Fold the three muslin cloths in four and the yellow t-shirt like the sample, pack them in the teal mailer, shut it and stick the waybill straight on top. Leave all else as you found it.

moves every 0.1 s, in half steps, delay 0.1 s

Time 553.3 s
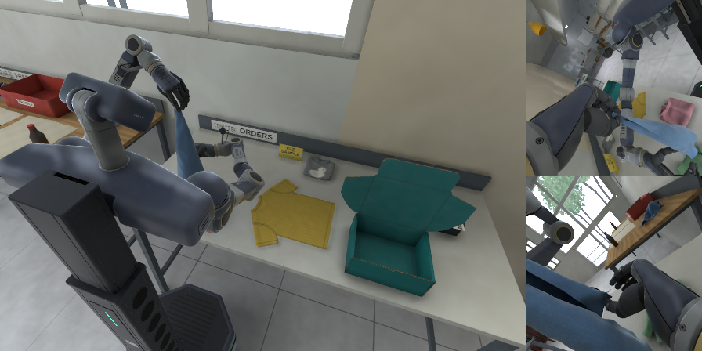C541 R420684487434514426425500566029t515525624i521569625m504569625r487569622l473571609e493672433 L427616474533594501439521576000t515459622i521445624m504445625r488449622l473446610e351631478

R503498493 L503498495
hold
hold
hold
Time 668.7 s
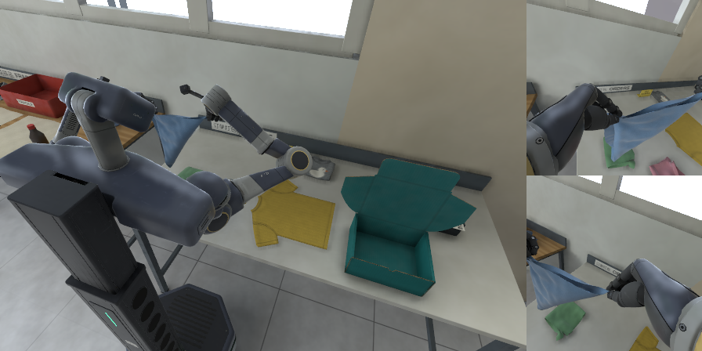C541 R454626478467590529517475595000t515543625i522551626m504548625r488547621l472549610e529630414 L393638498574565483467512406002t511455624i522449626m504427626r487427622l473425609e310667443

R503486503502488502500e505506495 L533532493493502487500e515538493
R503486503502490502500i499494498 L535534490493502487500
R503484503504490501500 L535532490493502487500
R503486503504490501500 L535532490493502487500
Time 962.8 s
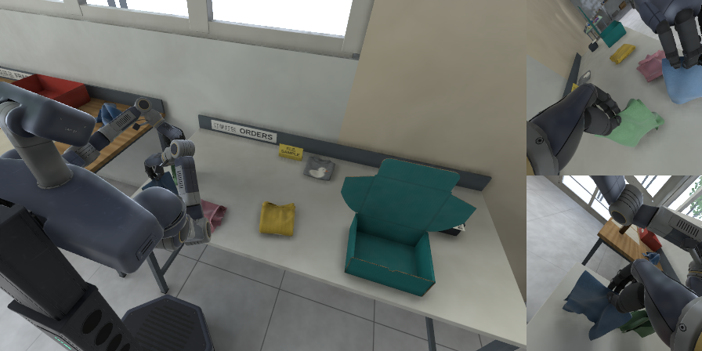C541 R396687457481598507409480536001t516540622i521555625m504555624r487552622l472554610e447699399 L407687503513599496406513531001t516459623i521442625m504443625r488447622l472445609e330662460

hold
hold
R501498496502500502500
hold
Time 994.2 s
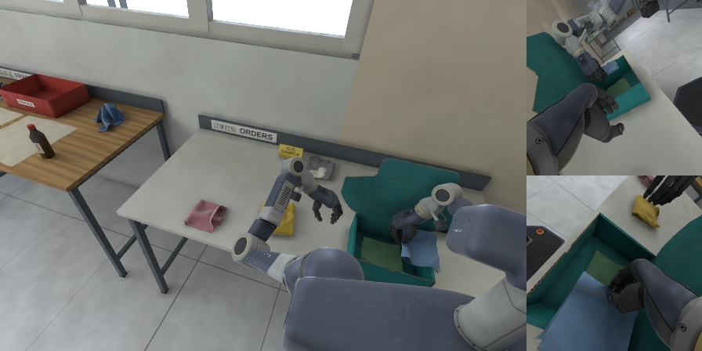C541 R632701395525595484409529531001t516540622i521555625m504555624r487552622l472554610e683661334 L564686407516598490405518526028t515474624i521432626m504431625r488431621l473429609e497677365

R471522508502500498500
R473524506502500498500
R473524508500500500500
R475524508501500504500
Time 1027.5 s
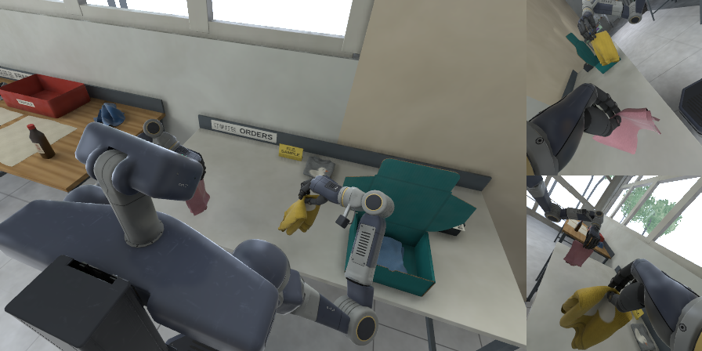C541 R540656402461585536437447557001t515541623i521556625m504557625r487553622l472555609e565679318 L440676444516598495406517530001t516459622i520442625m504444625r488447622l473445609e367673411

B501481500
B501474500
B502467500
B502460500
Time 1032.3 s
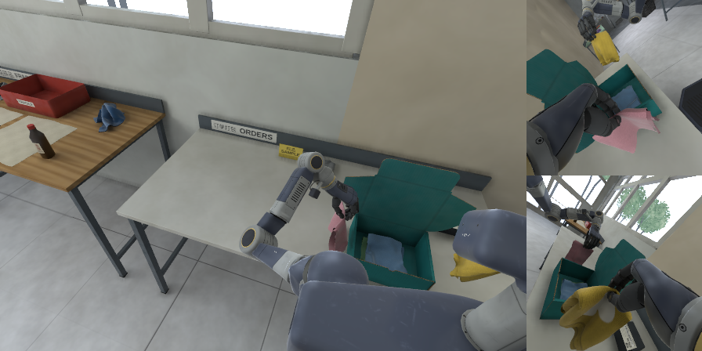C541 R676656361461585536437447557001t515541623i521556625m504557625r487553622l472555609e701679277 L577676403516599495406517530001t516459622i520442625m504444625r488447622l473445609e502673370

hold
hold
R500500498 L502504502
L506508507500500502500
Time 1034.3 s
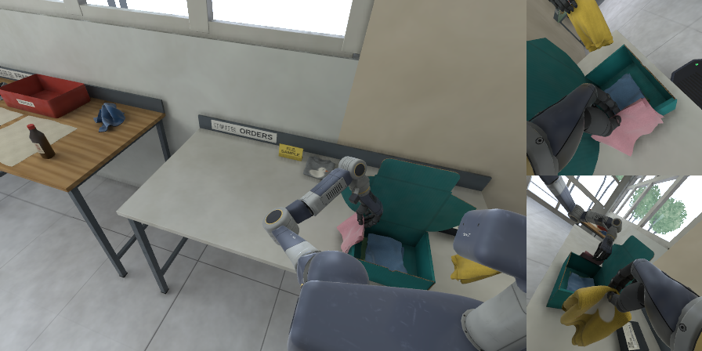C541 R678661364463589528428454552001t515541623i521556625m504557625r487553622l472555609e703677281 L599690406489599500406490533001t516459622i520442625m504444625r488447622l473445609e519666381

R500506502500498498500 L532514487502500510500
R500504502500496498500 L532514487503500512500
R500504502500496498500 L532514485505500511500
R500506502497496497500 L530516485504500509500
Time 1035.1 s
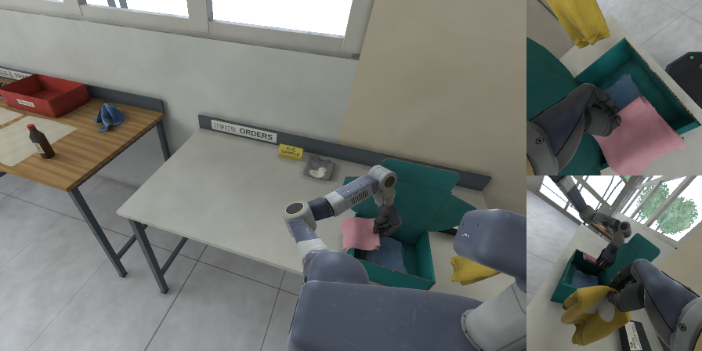C541 R679665365464590524424457549001t515541623i521556625m504557625r487553622l472555609e703675284 L613697401473596504409473531001t516459622i520442625m504444625r488447622l473445609e534662385

R498504502499498496500 L528518488500500502500
R498504502497496497500 L526520486500500502500
R500504502498496498500 L526520486
R500506502500496498500 L526520488500500502500
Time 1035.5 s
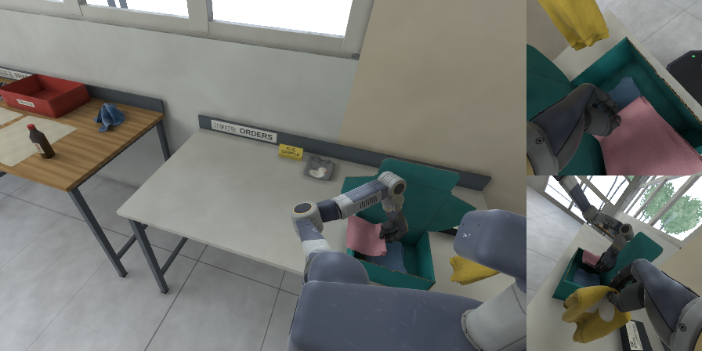C541 R680666366465591522422459547001t515541623i521556625m504557625r487553622l472555609e704674286 L620702398471596505409471531001t516459622i520442625m504444625r488447622l473445609e541663385

R498506502499496496500 L525520491
R498504502 L526522488502500502500
R500504502500496498500 L524520489502500498500
R500504502498496498500 L524520489499500494500
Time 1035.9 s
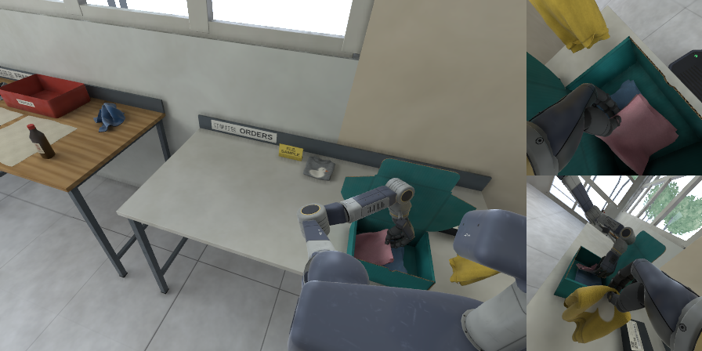C541 R681668367466592520420461545001t515541623i521556625m504557625r487553622l472555609e704674287 L626707396470595505410470531001t516459622i520442625m504444625r488447622l473445609e546665384

R499504504497496497500 L524520489498500492500
R499506504 L522522489498500492500
R498506502500496498500 L523522491496500491500
R498504502500496498500 L523522491496500491500e509510494
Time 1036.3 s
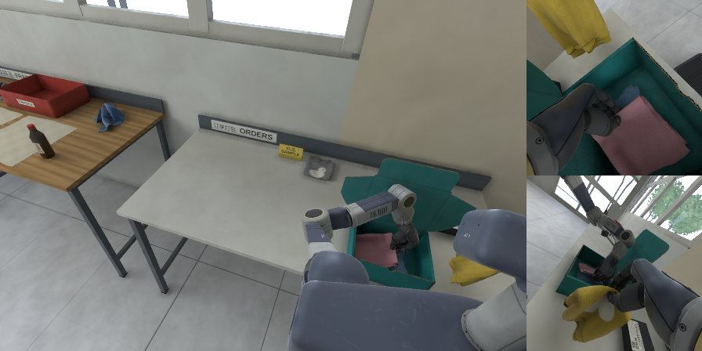C541 R681669368467593518418463544001t515541623i521556625m504557625r487553622l472555609e704673288 L631711394475597503408475531001t516459622i520442625m504444625r488447622l473445609e548667383

R500504502499496496500 L520522489498500490500
R500504502 L518524490497500488500
R498504502498498498500 L517522492497500488500
R498502502498498498500 L515518493498500490500
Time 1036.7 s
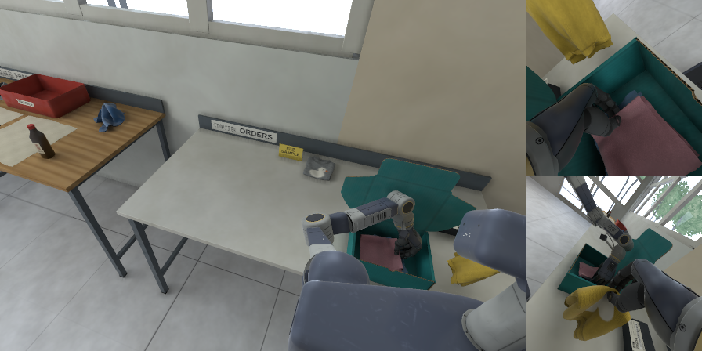C541 R682670369468593517417464542001t515541623i521556625m504557625r487553622l472555609e704672290 L637717392482598501407483532001t516459622i520442625m504444625r488447622l473445609e549671381

R498502500500498498500 L511514494498500492500
R498502498500498498500e504492501 L505510497499500494500
R498500498 L502504498
hold
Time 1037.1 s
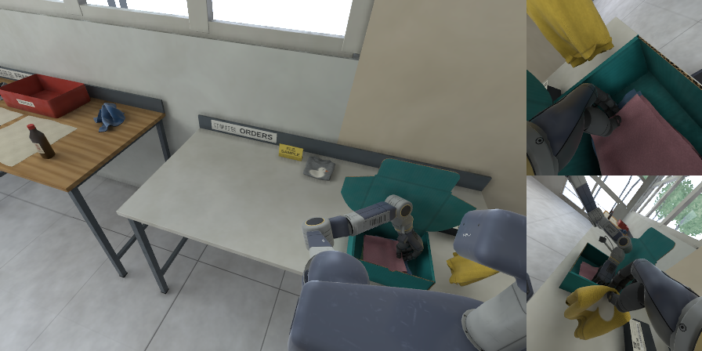C541 R682671369469594515416466541001t515541623i521556625m504557625r487553622l472555609e705671290 L639719392487599499406488532001t516459622i520442625m504444625r488447622l473445609e549674380

L498500498
hold
hold
hold
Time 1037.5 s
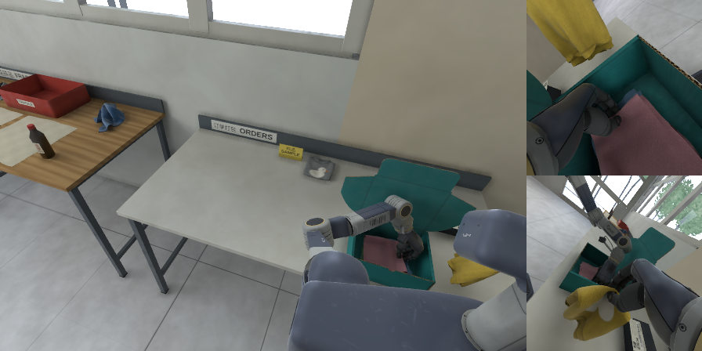C541 R682671369469594515416466541001t515541623i521556625m504557625r487553622l472555609e705671290 L639720392487599499406488532001t516459622i520442625m504444625r488447622l473445609e549674380

hold
R496498499 L496498499
hold
hold
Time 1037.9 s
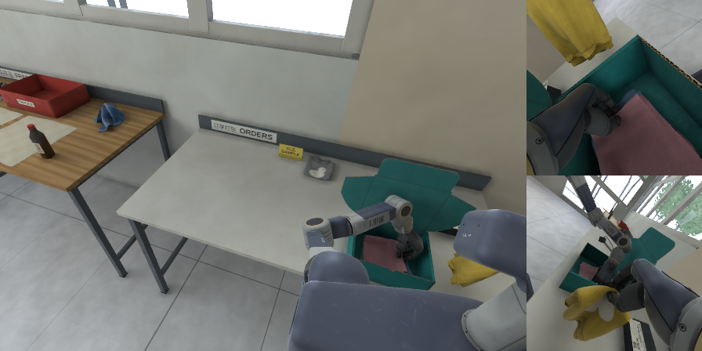C541 R682671369469594515416466541001t515541623i521556625m504557625r487553622l472555609e705671290 L639719392487599499406488532001t516459622i520442625m504444625r488447622l473445609e549674380

L498500498
hold
hold
hold
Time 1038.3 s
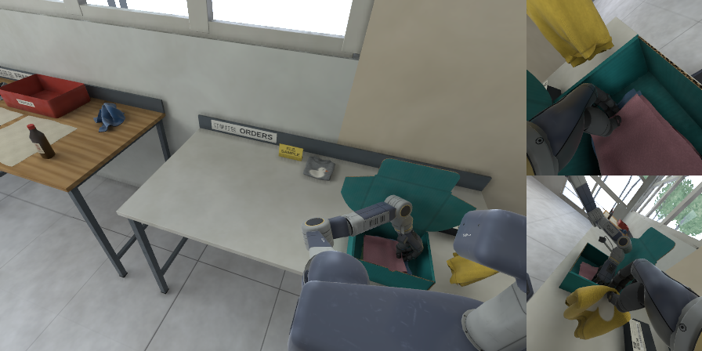C541 R682671369469594515416466541001t515541623i521556625m504557625r487553622l472555609e705671290 L639720392487599499406488532001t516459622i520442625m504443625r488447622l473445609e549674380

hold
hold
hold
hold
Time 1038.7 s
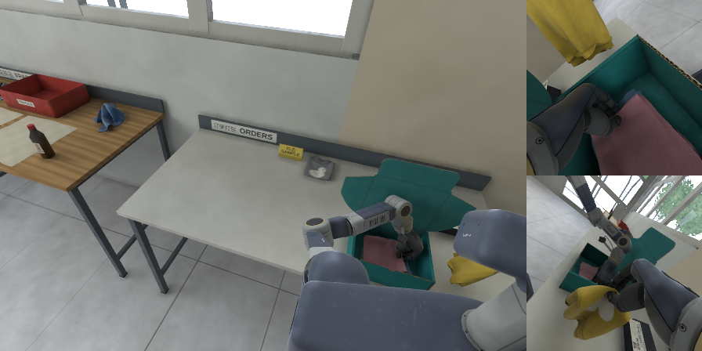C541 R682671369469594515416466541001t515541623i521556625m504557625r487553622l472555609e705671290 L639720392487599499406488532001t516459622i520442625m504443625r488447622l473445609e549674380

hold
hold
hold
hold
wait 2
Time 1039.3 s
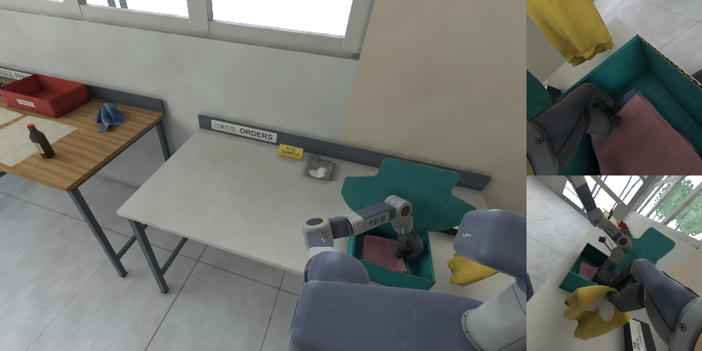C541 R682671369469594515416466541001t515541623i521556625m504557625r487553622l472555609e705671290 L639720392487599499406488532001t516459622i520442625m504443625r488447622l473445609e549674380

hold
L496500499500502500500t500499500i500501500m500499500r500498500l499497500
L496500499500504498500t500508501i500495500m500494500r500492500l500494500
L498500500t499515502i501491501m500489501r500491500l499487500
L498502500500502498500t499515502i500490501r500487500l500490500
L498500500500504498500l500492500
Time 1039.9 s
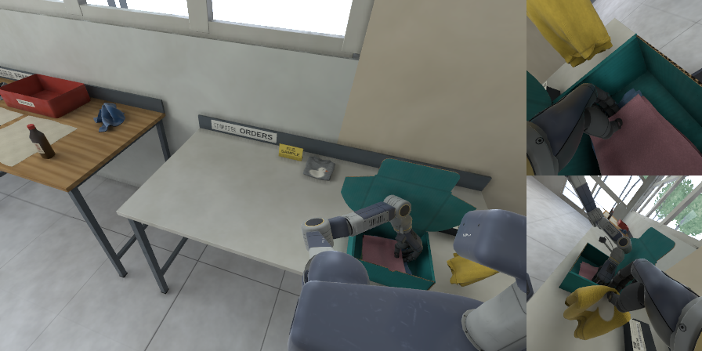C541 R682671369469594515416466541001t515541623i521556625m504557625r487553622l472555609e705671290 L639720392488599499407489534016t515468624i521436625m504436625r488439622l472437610e549674380

L496500501500504500500i500497500l500495500
L496500501500504500500
hold
L498498498500502498500
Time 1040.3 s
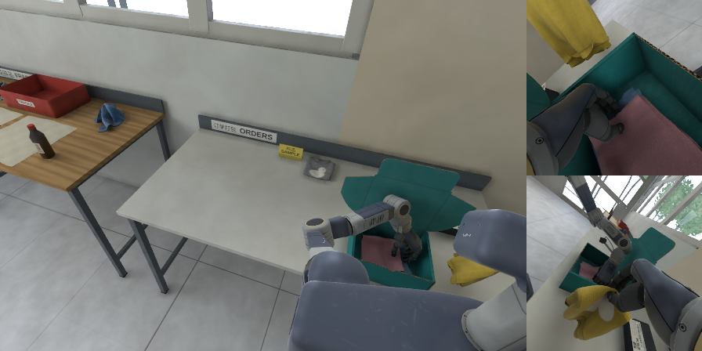C541 R682671369469594515416466541001t515541623i521556625m504557625r487553622l472555609e705671290 L639720392488599499408489537027t515474625i521432626m504432626r488432622l472430610e549674380

hold
hold
L500494498499500496500
L503490497496498493500
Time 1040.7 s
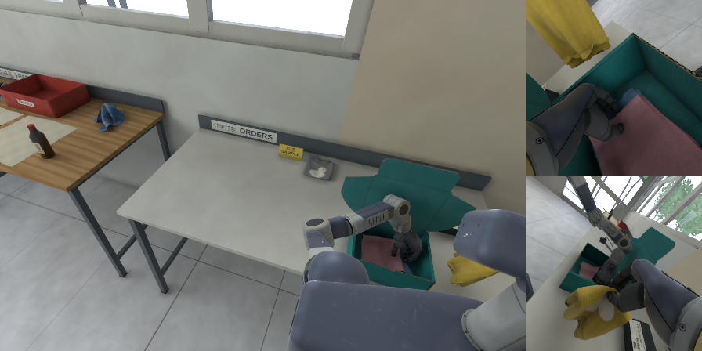C541 R682671369469594515416466541001t515541623i521556625m504557625r487553622l472555609e705671290 L639720392490599499408491537027t515474625i521432626m504432626r488431622l472430610e549674379

L503482497495498489500
L503472497495496485500
L498460498495496487500
L491452498496496493500e485488507
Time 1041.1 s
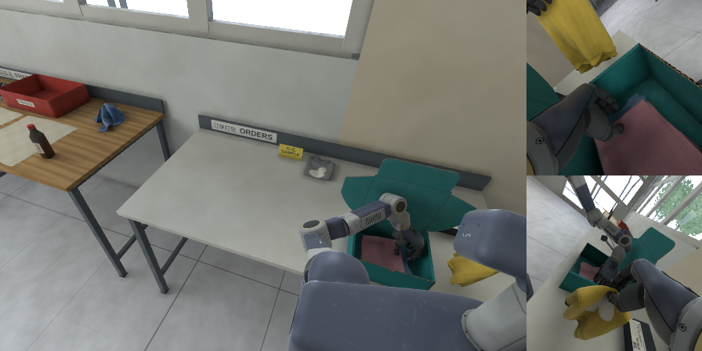C541 R682671369469594515416466541001t515541623i521556625m504557625r487553622l472555609e705671290 L640714392499600495406501535027t515474625i521432626m504432626r488431622l472430610e546676379

L489448498499496494500
L485448499499496496500
R498498498 L478448501497496497500
L470450504497498497500
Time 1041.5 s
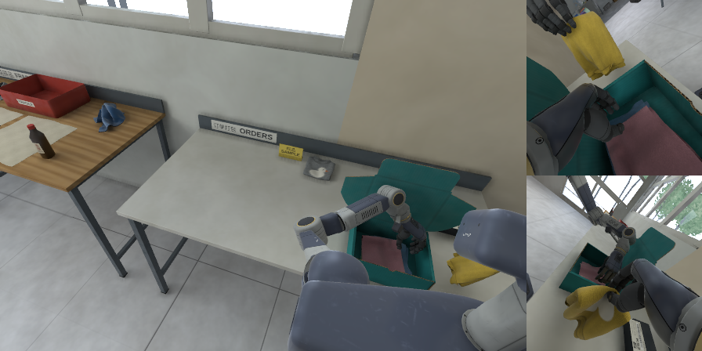C541 R682671369469594515416466541001t515541623i521556625m504557625r487553622l472555609e705671290 L638704392502600494406504533027t515474625i521432626m504432626r488431622l472430610e544674380

L462454506499498496500
L459458507499498496500
L456466506499500496500
L454472506499500496500e465496499
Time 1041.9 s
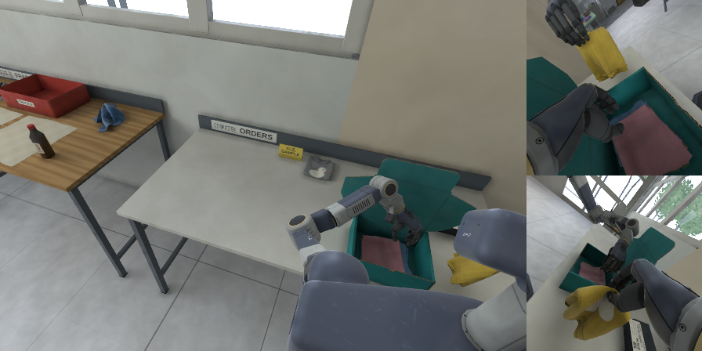C541 R682671369469594515416466541001t515541623i521556625m504557625r487553622l472555609e705671290 L630695393505600493405507531027t515474625i521432626m504432626r488431622l472430610e538672381

L455480508497498497500e465498498
L455484508497498497500
L453486508
L449488509500500498500
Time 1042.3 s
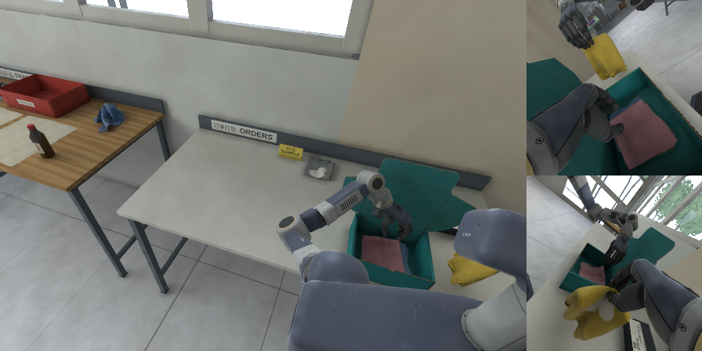C541 R682671369469594515416466541001t515541623i521556625m504557625r487553622l472555609e705671290 L621691395508599492405510530027t515474625i521432626m504432626r488431622l472430610e530673380

L449488509499500496500
L447488510499498496500
L445490510
L445492510500500498500e465500489
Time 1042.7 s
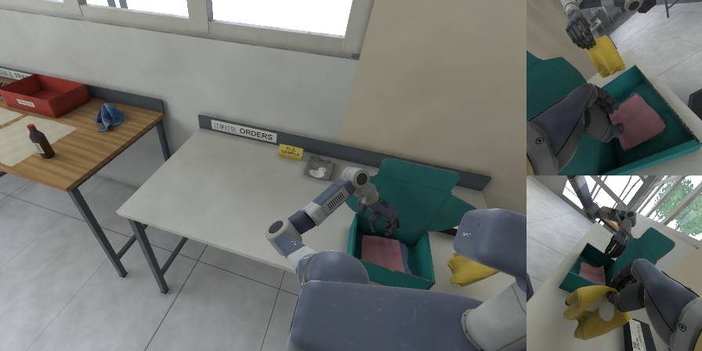C541 R682671369469594515416466541001t515541623i521556625m504557625r487553622l472555609e705671290 L608688398511599492405513529027t515474625i521432626m504432626r488431622l472430610e520675377

L445492510497500497500
L443492510497498497500
L443494510
L445494510500500498500
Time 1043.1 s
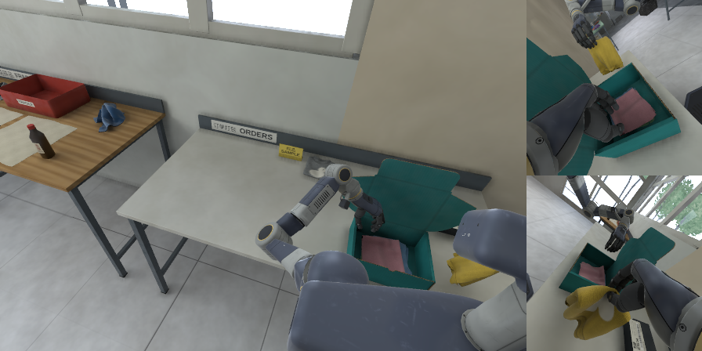C541 R682671369469594515416466541001t515541623i521556625m504557625r487553622l472555609e705671290 L596687401513599491405515528027t515474625i521432626m504432626r488431622l472430610e513676373

L445496510499500496500
L445498510
L446498508500498498500e472498486
L446498508500496500500
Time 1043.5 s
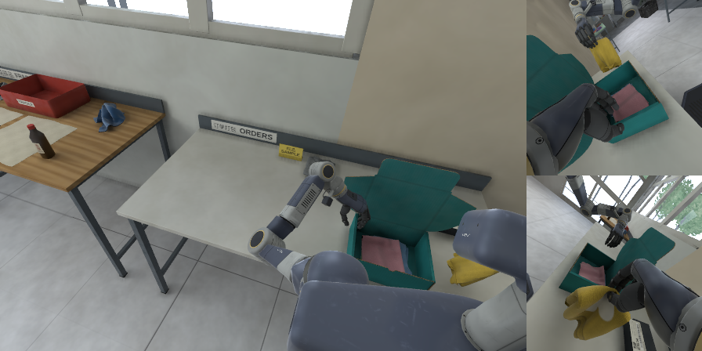C541 R682671369469594515416466541001t515541623i521556625m504557625r487553622l472555609e705671290 L586686403515598490405517528027t515474625i521432626m504432626r488431622l472430610e509678370

L446498508500496500500
L446500508500496500500
L446500508
L446500508500496500500
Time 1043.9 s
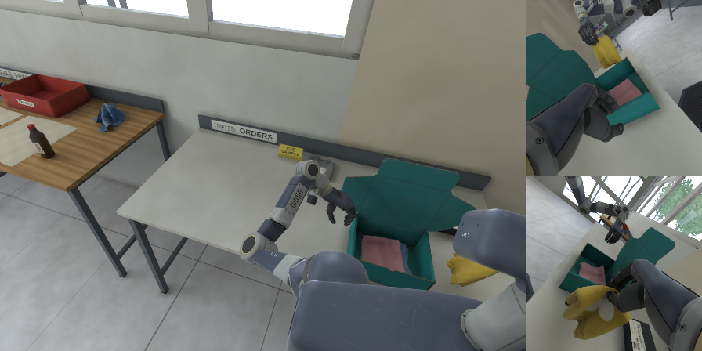C541 R681671369469594515416466541001t515541623i521556625m504557625r487553622l472555609e705671290 L573686405516598491405518525027t515474625i521432626m504432626r488431622l472430610e502678365

L448498507500496500500
L448498505e479492488
L452500504500498502500
L458500505500496500500
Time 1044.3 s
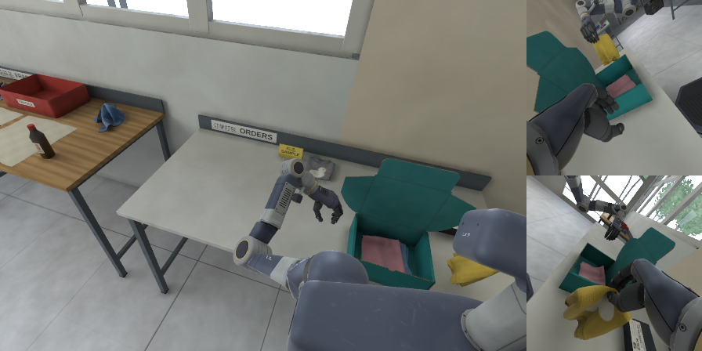C541 R681671369469594515416466541001t515541623i521556625m504557625r487553622l472555609e705671290 L563686407516598491404518523027t515474625i521432626m504432626r488431622l472430610e498678363

L470498503e484492493
L480498500e485488497
L488500501e492490500
L496500499
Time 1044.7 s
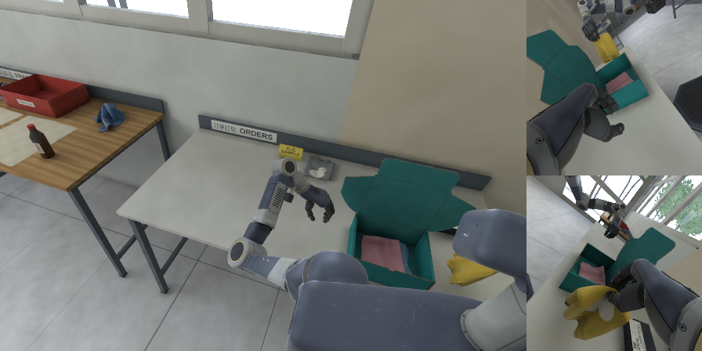C541 R681671369469594515416466541001t515541623i521556625m504557625r487553622l472555609e705670290 L557686408516598492404518521027t515474625i521432626m504432626r488431622l472430610e494676361

hold
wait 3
L502498498
hold
hold
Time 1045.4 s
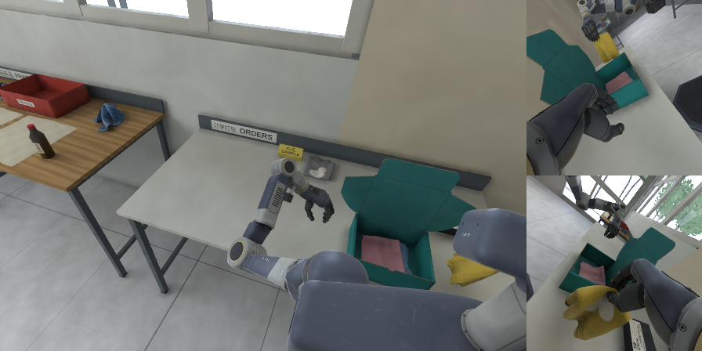C541 R681671369469594515416466541001t515541623i521556625m504557625r487553622l472555609e705670290 L557686408516598491404518521027t515474625i521432626m504432626r488431622l472430610e494676361

hold
R496502501
R491504504500498498500
R486508509499498494500
R485512514498498492500
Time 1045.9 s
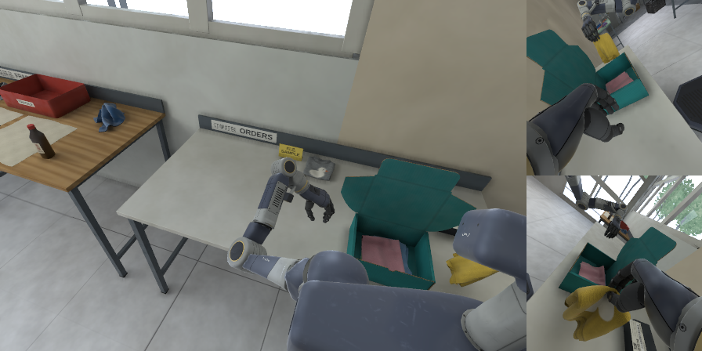C541 R680672370470594515415467541001t515541623i521556625m504557625r487553622l472555609e705670291 L557686408516598492404518521027t515474625i521432626m504432626r488431622l472430610e494676361

R479514517496498493500
R475516518496496491500
R475514518496496491500
R475514518496498491500
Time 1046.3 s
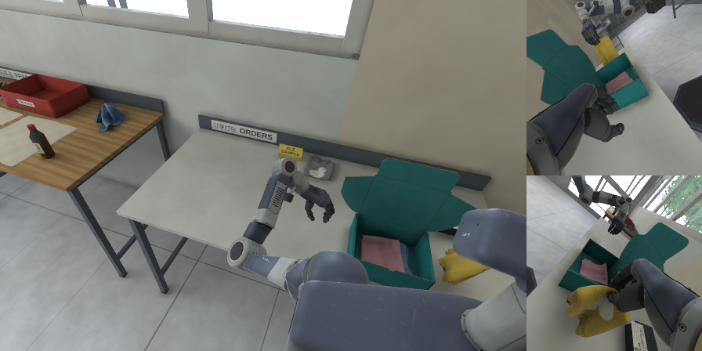C541 R676676374476597511412474540001t515541623i521556625m504557625r487553622l472555609e704670296 L557686408516598492404518521027t515474625i521432626m504432626r488431622l472430610e494676361

R473514516496498491500
R473514516498496490500
R473512516498496490500
R473512516496498491500e499486523
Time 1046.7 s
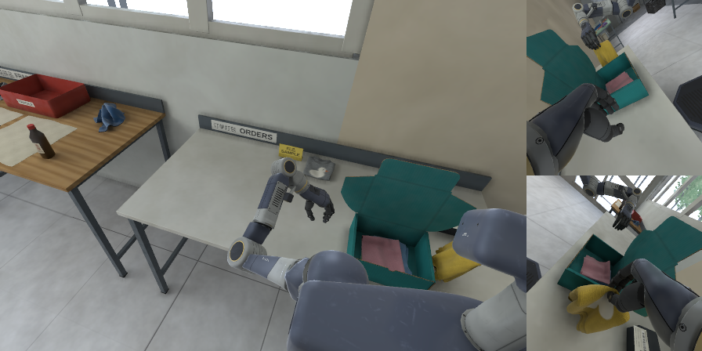C541 R671679378483598508410481538001t515541623i521556625m504557625r487553622l472555609e703669300 L557686408516598492404518521027t515474625i521432626m504432626r488431622l472430610e494676361

R470510515496498491500
R470510513495496489500
R470508513494496489500
R468508515493498487500
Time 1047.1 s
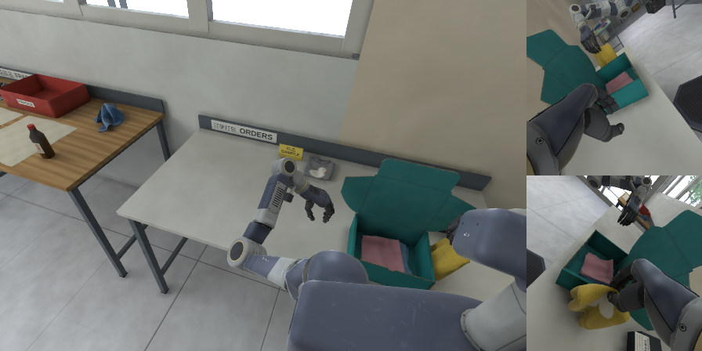C541 R665682382491600503407490537001t515541623i521556625m504557625r487553622l472555609e703665306 L557686408516598492404518521027t515474625i521432626m504432626r488431622l472430610e494676361

R468508515493498487500
R468508513493496487500
R468508513493498487500
R466508514493498487500e488478537
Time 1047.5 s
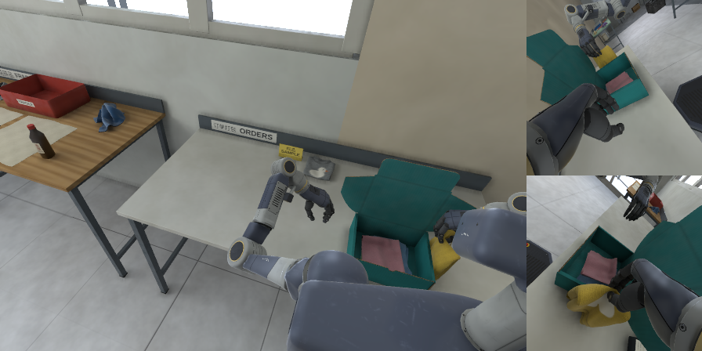C541 R658684385500600497406501535001t515541623i521556625m504557625r487553622l472555609e700662313 L557686408516598491404518521027t515474625i521432626m504432626r488431622l472430610e494676361

R466506512493498487500e488474537
R468506511493498487500
R468508511493498487500
R467508509493498487500
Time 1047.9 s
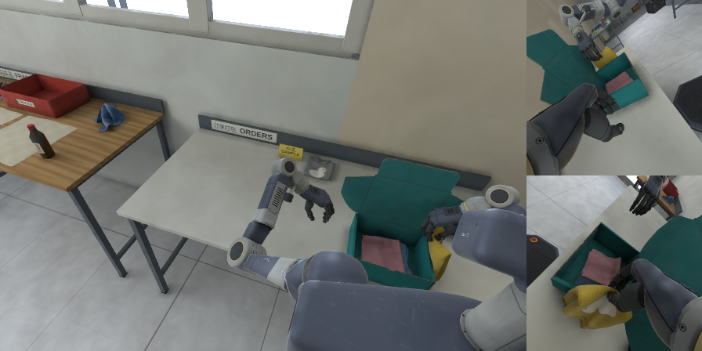C541 R652685388509599492406511533001t515541623i521556625m504557625r487553622l472555609e698658319 L557686408516598491404518521027t515474625i521432626m504432626r488431622l472430610e494676361

R467508509495500487500
R467508509495500489500
R465508510495500489500
R467508509495500487500
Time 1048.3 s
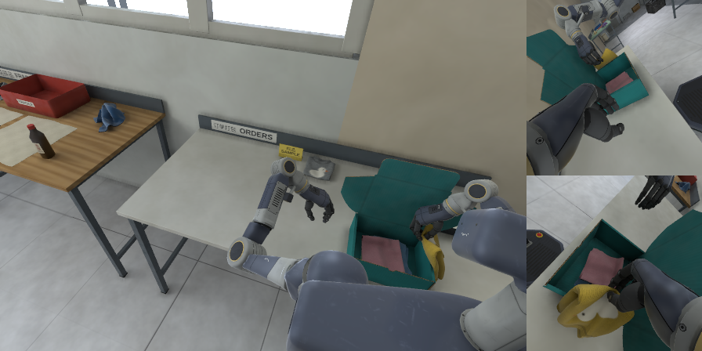C541 R645688390519597487408522532001t515541623i521556625m504557625r487553622l472555609e694655327 L557686408516598492404518521027t515474625i521432626m504432626r488431622l472430610e494676361

R467508509497500486500
R467508509495500489500e472482531
R467508509495500489500
R467510509495500489500
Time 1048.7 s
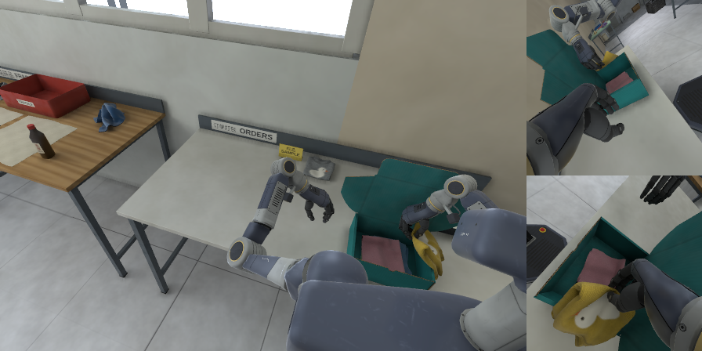C541 R637690393529594483411533531001t515541623i521556625m504557625r487553622l472555609e686651335 L557686408516598491404518521027t515474625i521432626m504432626r488431622l472430610e494676361

R467512509498500490500
R469510509498500492500
R469510509499500494500
R469512509499500496500
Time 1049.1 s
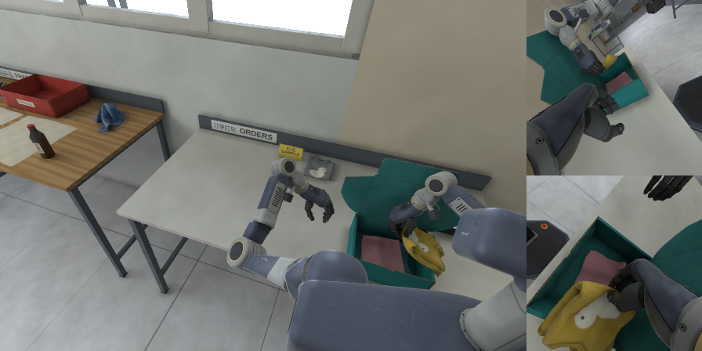C541 R631692396535592481413540530001t515541623i521556625m504557625r487553622l472555609e681650340 L557686408516598491404518521027t515474625i521432626m504432626r488431622l472430610e494676361

R469512509499500494500
R471514508499500494500
R471514508499500494500
R473516506499500496500
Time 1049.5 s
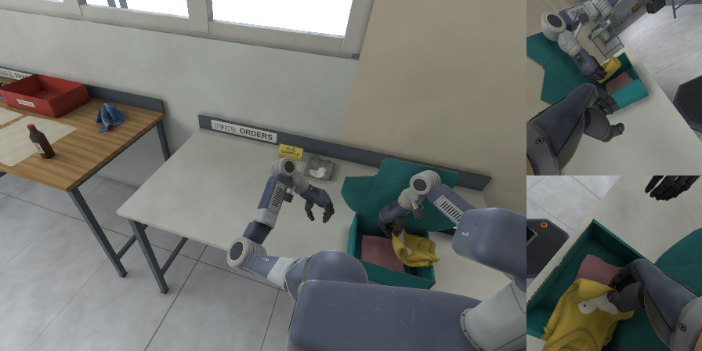C541 R624695398540589479415544529001t515541623i521556625m504557625r487553622l472555609e672650345 L557686408516598491404518521027t515474625i521432626m504432626r488431622l472430610e494676361

R475516506e474498514
R477518505503500503500e485502507
R481520506504500507500
R482524504504500509500
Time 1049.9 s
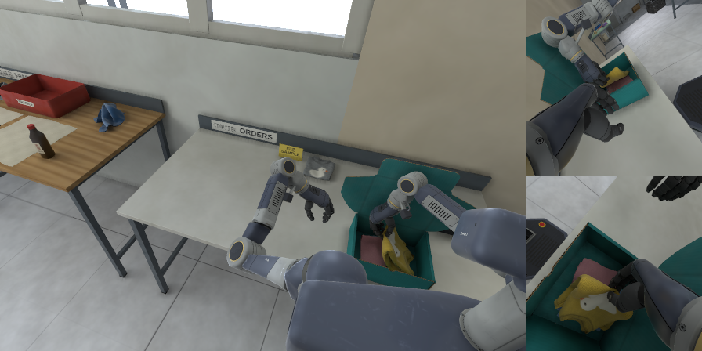C541 R618699400540589479416545529001t515541623i521556625m504557625r487553622l472555609e669650346 L557686408516598491404518521027t515474625i521432626m504432626r488431622l472430610e494676361

R482526504504500509500
R482528504504500509500
R486526503505500511500
R490524500505500513500
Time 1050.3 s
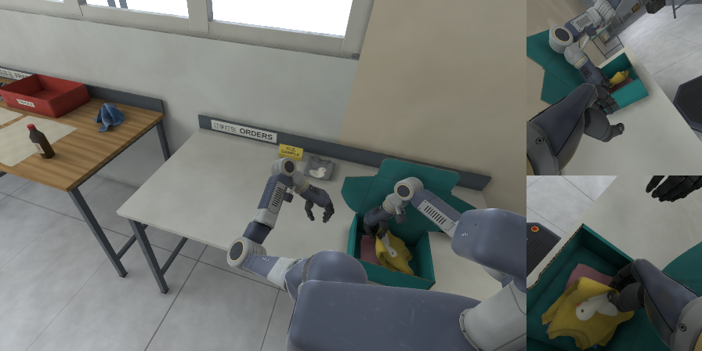C541 R614705402534592481413538530001t515541623i521556625m504557625r487553622l472555609e668654346 L557686408516598491404518521027t515474625i521432626m504432626r488431622l472430610e494676361

R492522500505500513500
R494520501505500513500
R496514501502500510500
R498508498501500506500
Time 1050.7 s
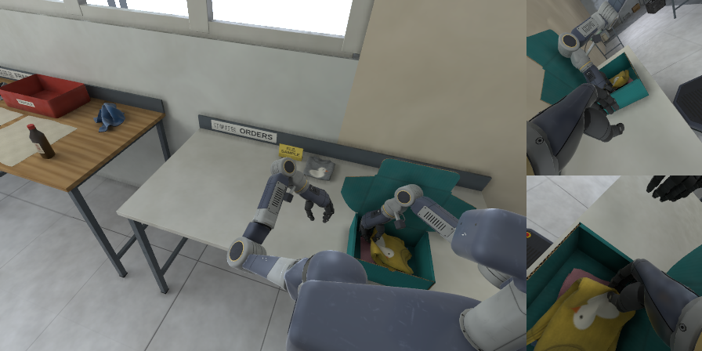C541 R612711403524596485409528531001t515541623i521556625m504557625r487553622l472555609e669660343 L557686408516598491404518521027t515474625i521432626m504432626r488431622l472430610e494676361

R499504496
hold
hold
hold
